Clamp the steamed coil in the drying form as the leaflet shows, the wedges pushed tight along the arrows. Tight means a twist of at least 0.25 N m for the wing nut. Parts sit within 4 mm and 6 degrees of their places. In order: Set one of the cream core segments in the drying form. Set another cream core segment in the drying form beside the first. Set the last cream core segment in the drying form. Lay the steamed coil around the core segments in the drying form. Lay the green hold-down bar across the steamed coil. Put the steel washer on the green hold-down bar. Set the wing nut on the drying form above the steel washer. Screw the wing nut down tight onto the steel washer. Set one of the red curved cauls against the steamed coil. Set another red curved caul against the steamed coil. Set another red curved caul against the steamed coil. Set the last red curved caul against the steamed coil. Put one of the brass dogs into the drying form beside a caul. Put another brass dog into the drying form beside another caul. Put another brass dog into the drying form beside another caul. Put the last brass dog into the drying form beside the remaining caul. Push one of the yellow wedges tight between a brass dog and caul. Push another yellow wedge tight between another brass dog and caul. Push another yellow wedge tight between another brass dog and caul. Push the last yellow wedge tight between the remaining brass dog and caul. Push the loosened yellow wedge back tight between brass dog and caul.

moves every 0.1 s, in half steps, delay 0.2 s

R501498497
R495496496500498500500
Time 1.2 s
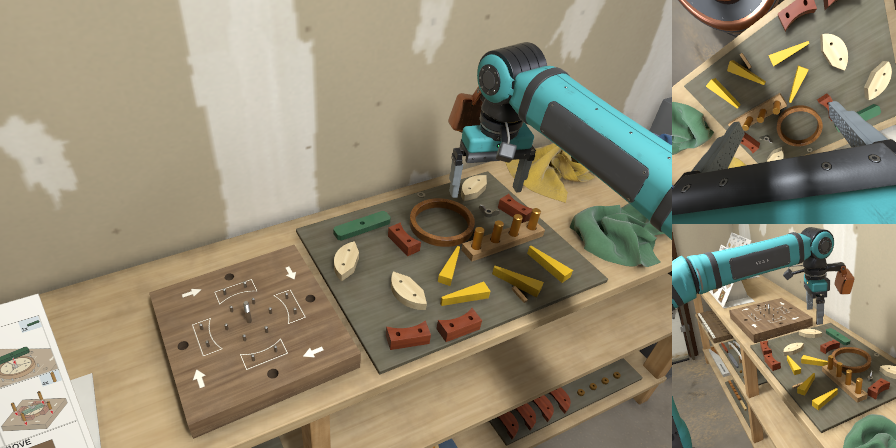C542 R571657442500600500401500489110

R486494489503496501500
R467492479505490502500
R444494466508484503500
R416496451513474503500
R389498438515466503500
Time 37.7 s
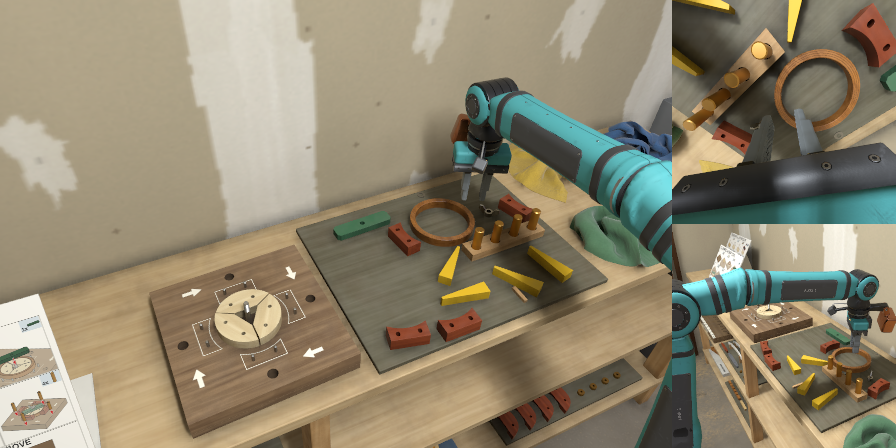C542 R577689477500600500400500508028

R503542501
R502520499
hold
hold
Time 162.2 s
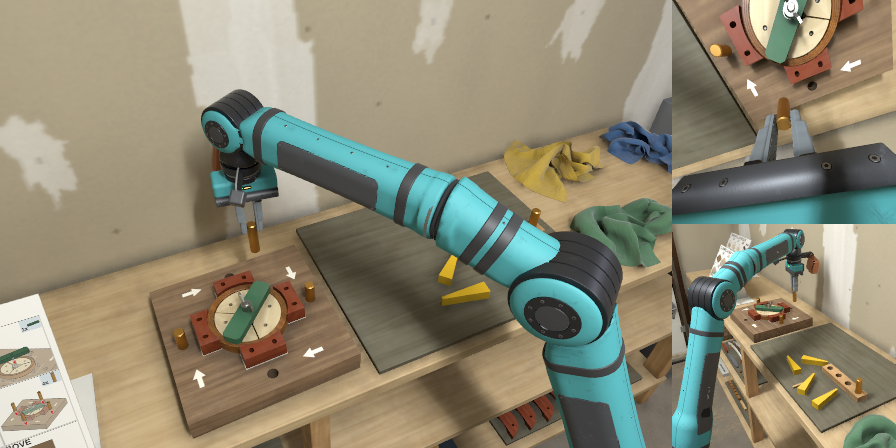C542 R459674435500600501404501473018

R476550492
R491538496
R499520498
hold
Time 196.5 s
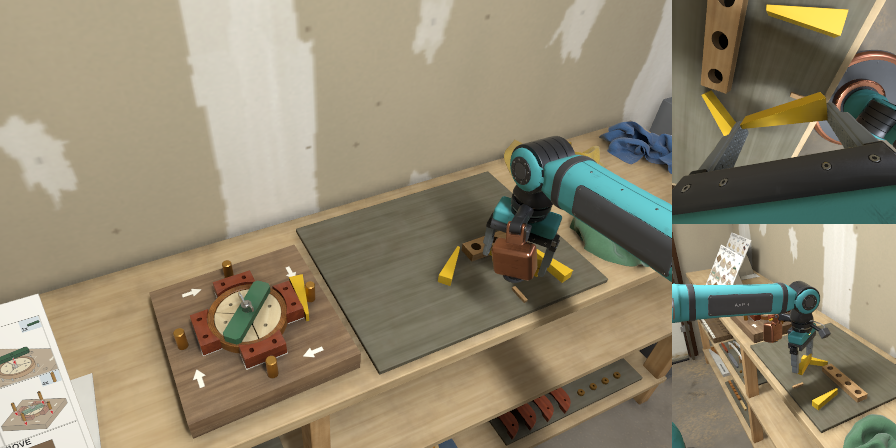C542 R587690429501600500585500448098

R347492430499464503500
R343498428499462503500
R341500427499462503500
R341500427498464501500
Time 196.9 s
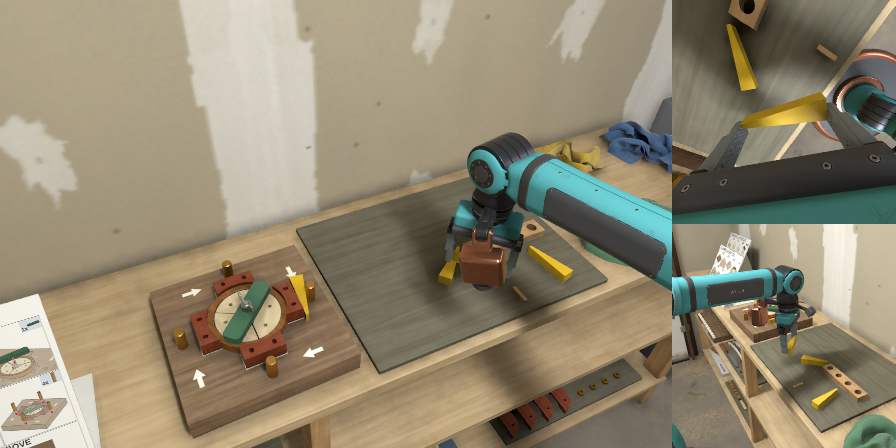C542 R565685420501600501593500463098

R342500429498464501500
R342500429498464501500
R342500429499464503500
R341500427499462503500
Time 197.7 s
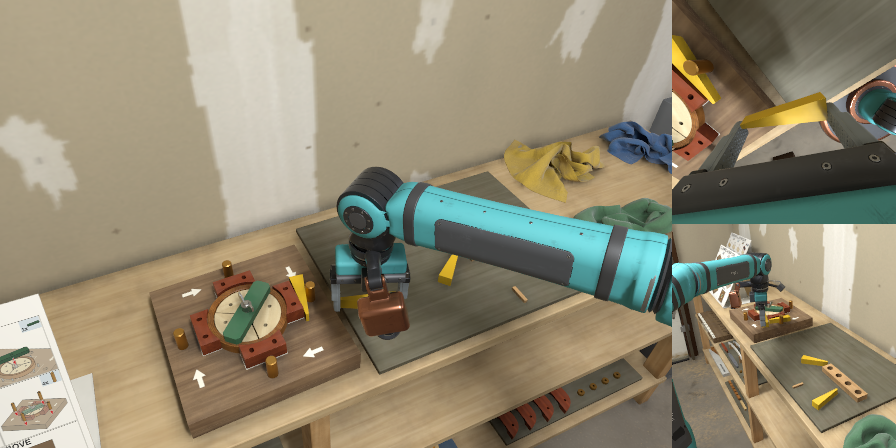C542 R512684396501600501600499505098

R370506441499470503500
R393514449499476503500
R424516465501482502500
R450514476500488500500
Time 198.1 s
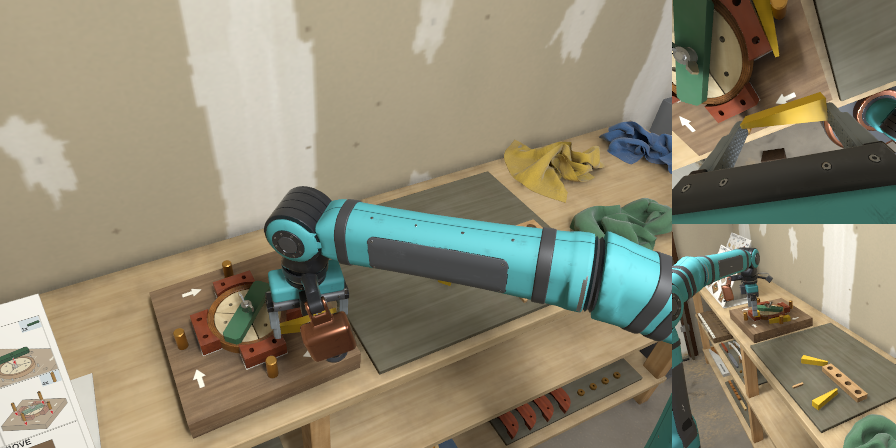C542 R488685385501600500597499524098

R475506486
hold
hold
hold
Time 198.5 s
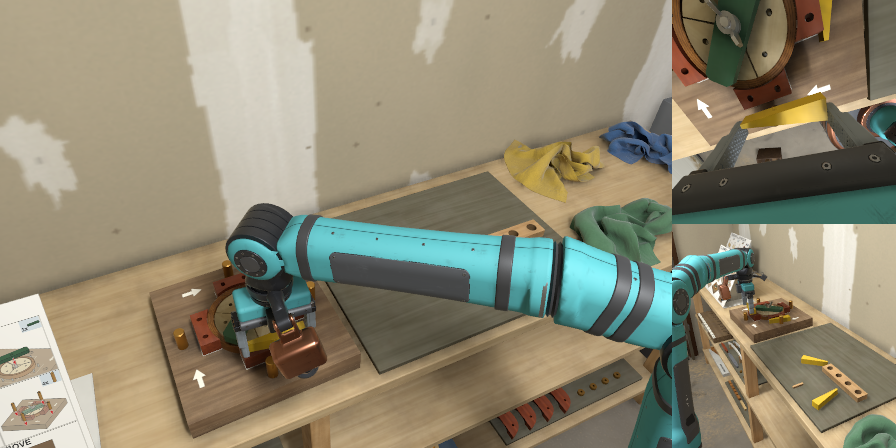C542 R477687380501600500595499533098

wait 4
R504496498
hold
hold
R504502498
R504506498
R504514498501498502500
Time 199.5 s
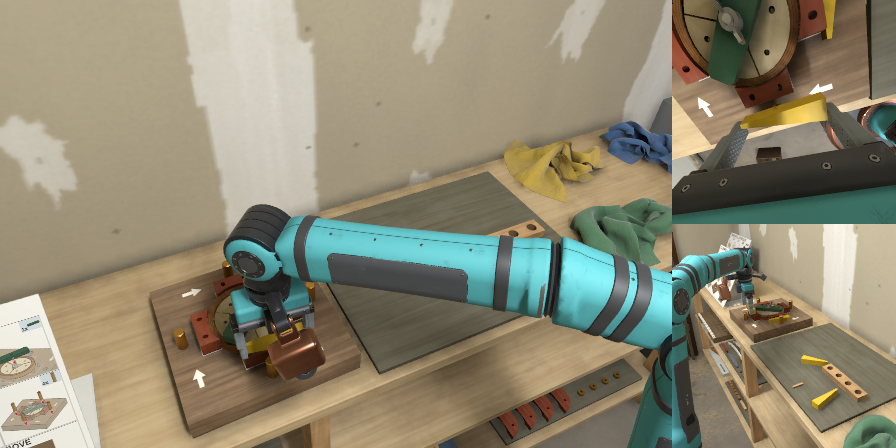C542 R477687380501600500594499533098

R503522496
R503528496
R498530496
R496528497
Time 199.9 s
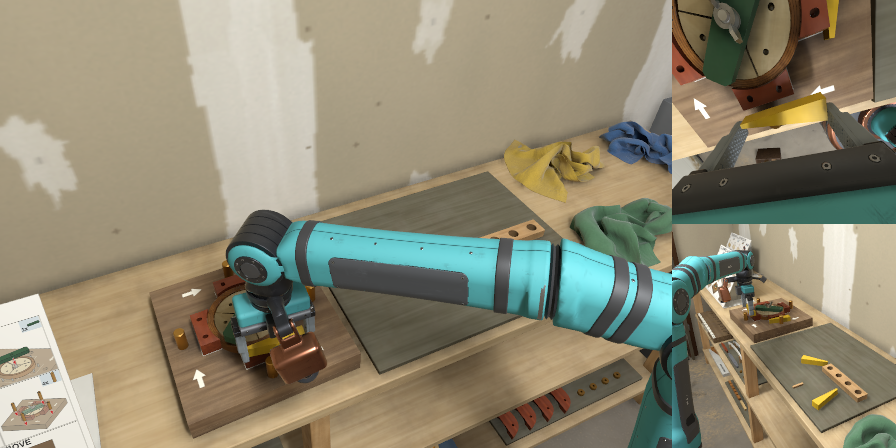C542 R477690380500600500594500533098

R495530496
R496530497
R499528498
R502522499
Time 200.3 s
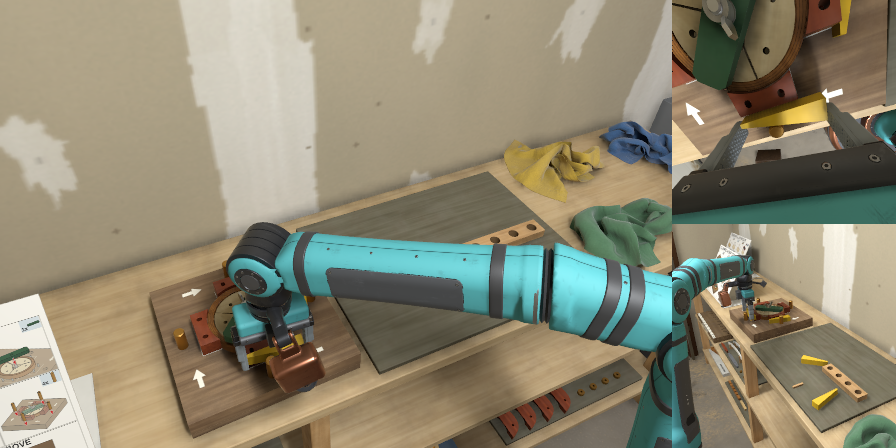C542 R476696379500600500594500534098

R502516499
hold
hold
hold
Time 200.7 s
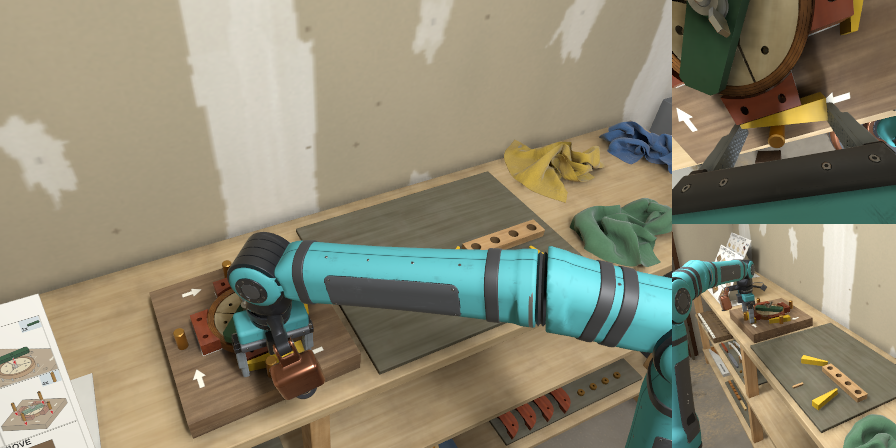C542 R476700379500600500594500534098

hold
R500498496
R495498496500502500500
R490498494
R487498493500504500500
R487498493
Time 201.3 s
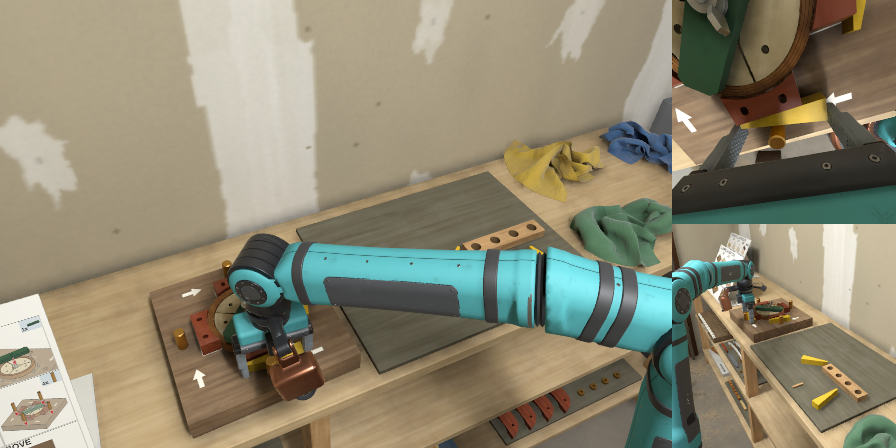C542 R475700379500600500594500533098

R490498494
hold
hold
hold
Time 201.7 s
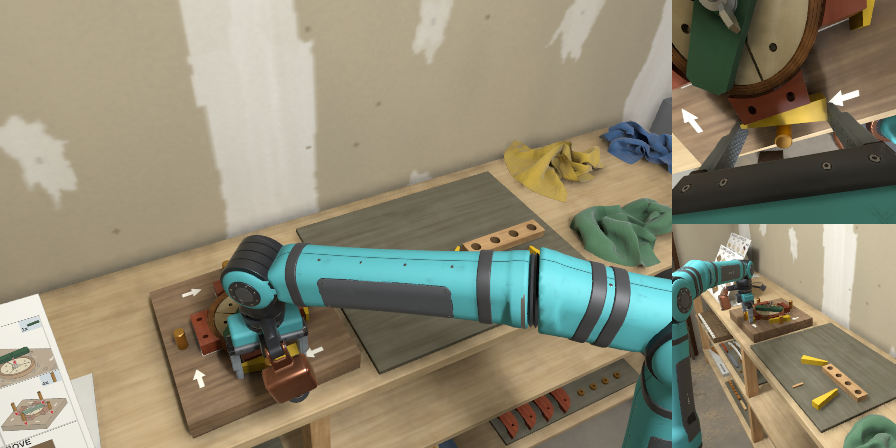C542 R473700379500600501595500532098

hold
R497498495
R495498496
hold
R498498496500498500500
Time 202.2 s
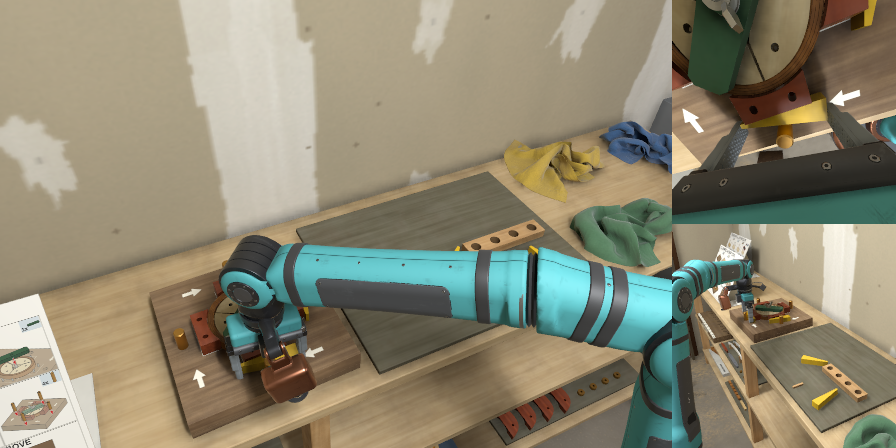C542 R473700379500600501595499532098

R504498498500498500500
hold
hold
hold
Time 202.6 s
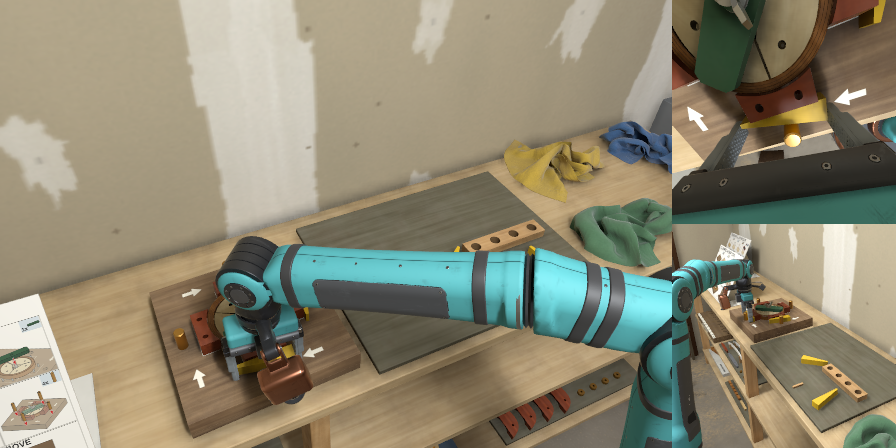C542 R472700378499600500595500532098

hold
R509498500499500498500
R507498501500502500500
R509498500
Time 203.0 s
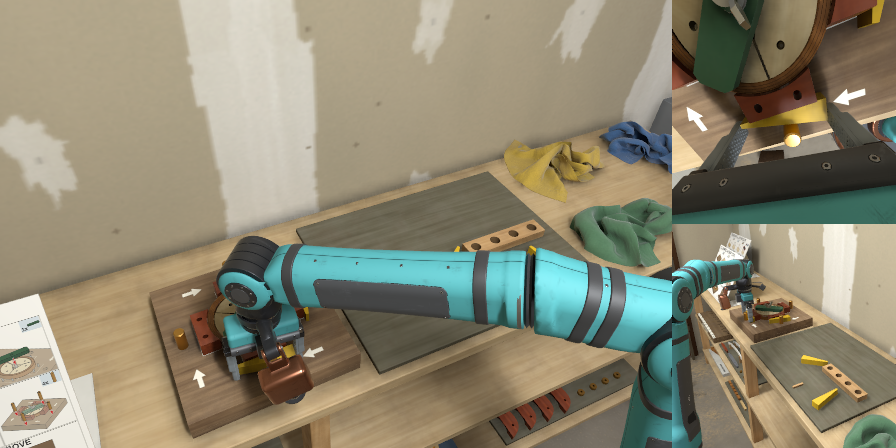C542 R472700378500600500595500532098

hold
hold
hold
hold
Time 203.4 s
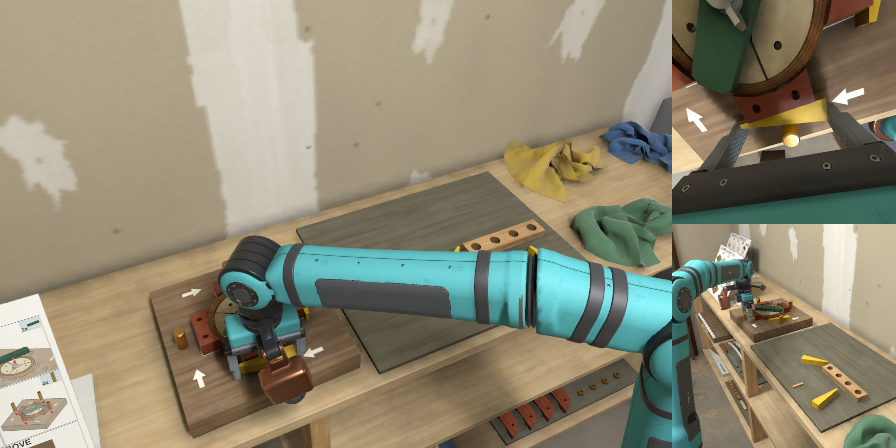C542 R472700378499600500595501531098

R507498501
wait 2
R506498499499500498511
R504496500
R504488498
R501474497
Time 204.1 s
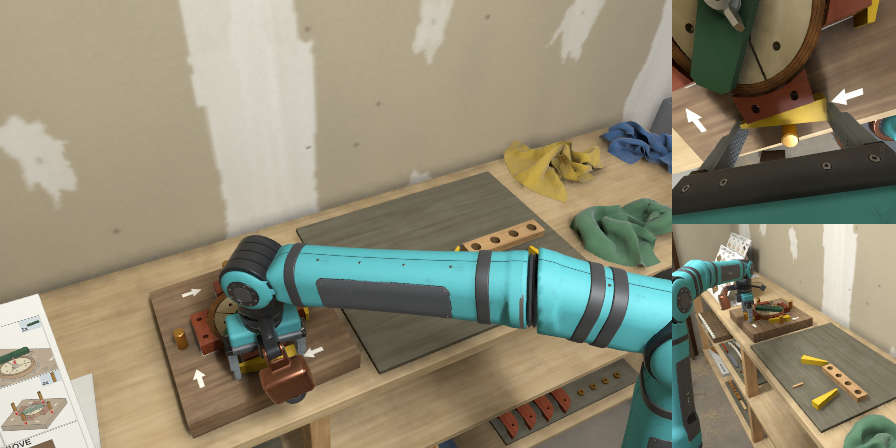C542 R473700378499600500595501531100

R504452498
R508434503502502499500
R525434510502506499500
R543446518501512502500
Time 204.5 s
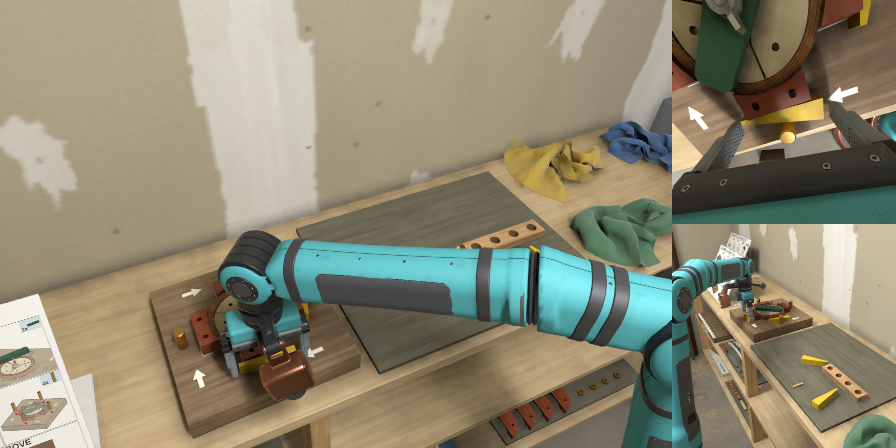C542 R473697378500600500595500531109

R575468531500518500500
R599484543500524500500
R625494555500532500500
R641496564500536500500
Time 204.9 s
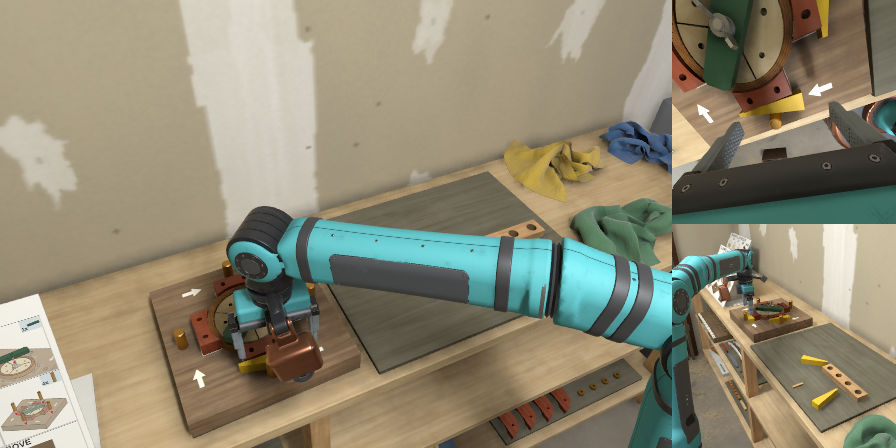C542 R479688381500600500597500525109

R653496570500540500500
R656496571502540499500
R657498570502540499500
R657498570502540499500
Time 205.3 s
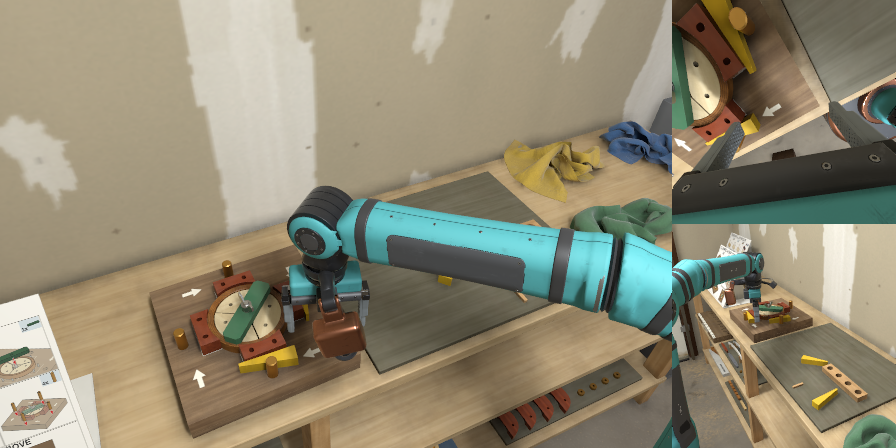C542 R500688391500600499600500506109

R658498571502540499500
R657498572502540499500
R657498572502540499500
R657496572502540499500
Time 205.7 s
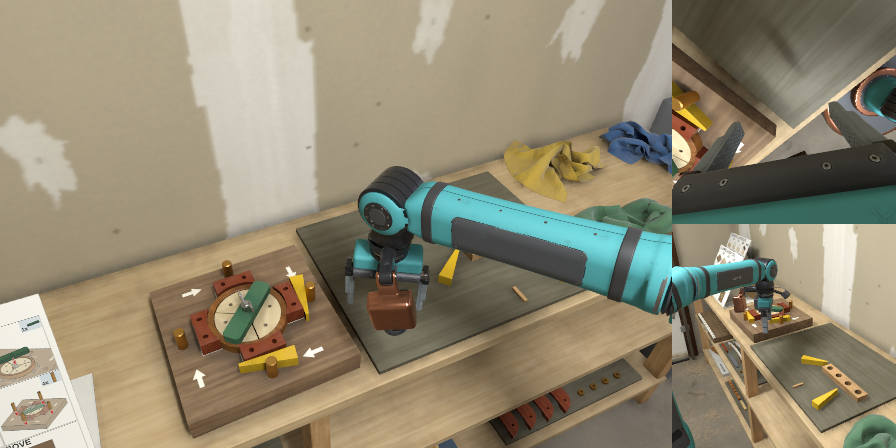C542 R523688402500600500599500486109

R658496571502542499500
R658498571501542497500
R658498571501540497500
R657498572501540497500
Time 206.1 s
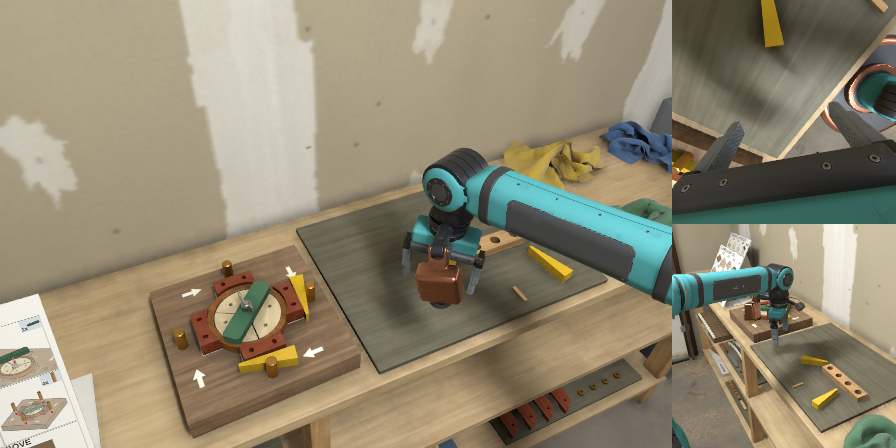C542 R552688416499600500592501461109

R657502572501540497500
R657510572501540497500
R654530571501540497500
R648548568502538499500
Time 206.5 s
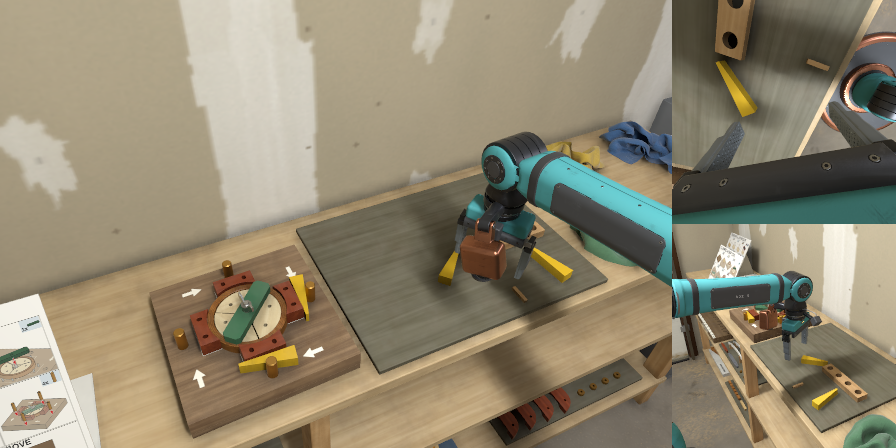C542 R577688428499600500581500441109

R630558559502534499500
R609556550501528497500
R579542536501520497500
R553526524501512497500
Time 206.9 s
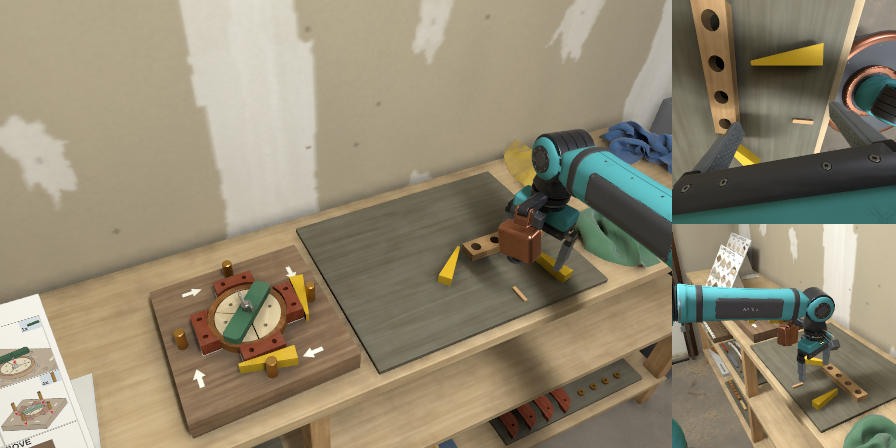C542 R602694439499600500566501425109

hold
R512502505
R503500501
hold
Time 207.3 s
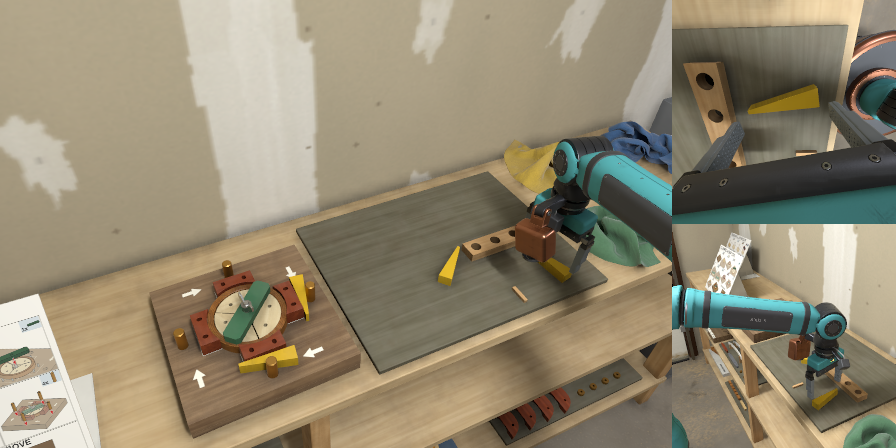C542 R613700444499600500558500419109

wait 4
R497498499
hold
hold
hold
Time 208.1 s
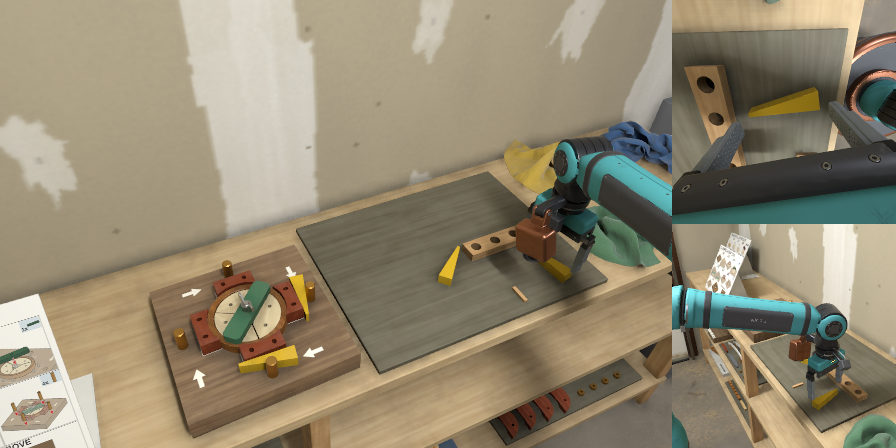C542 R613700445500600500558500419109

R500502496
R500508496
R500518496
R498526496
R499532498
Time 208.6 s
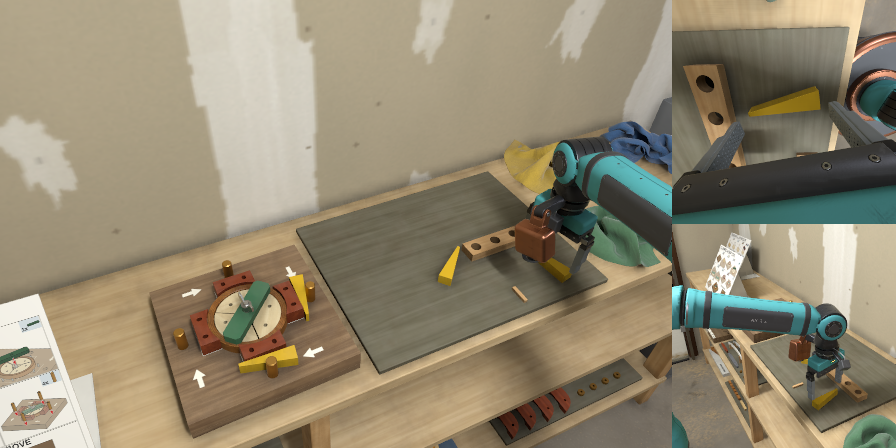C542 R613701445500600500558500419109

R499532498
R501526497
R501518497
R501508497
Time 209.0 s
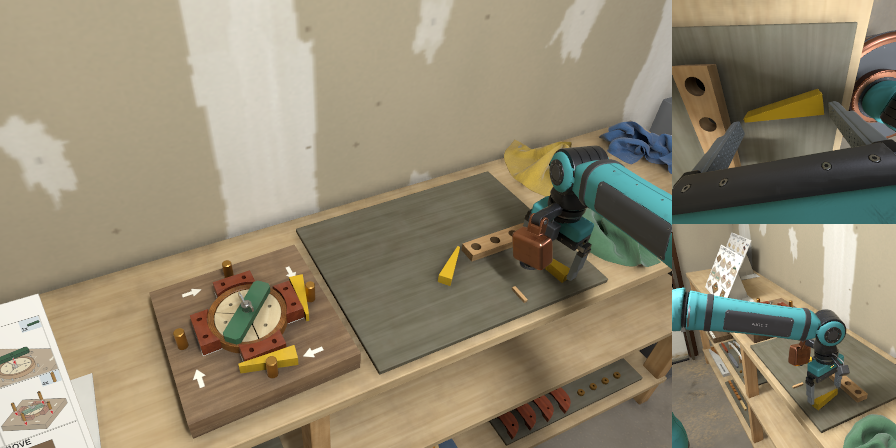C542 R612706444500600500558500419109

hold
hold
R500498500500502500460
R500498500500502500460
